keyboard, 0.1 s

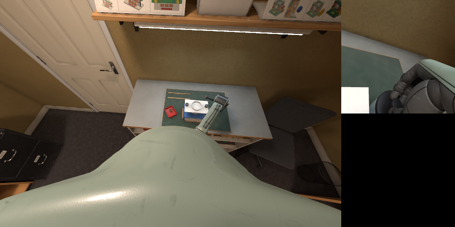R 376 807 502, 0 100 0, 67 0 74, 14, tips 20 39 148, 31 72 150, 8 73 150, -13 49 74. Camera 915, 0 88 47, 100 0 0

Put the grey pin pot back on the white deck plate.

> a1 r22 q2 x14 ring 0 1 -1
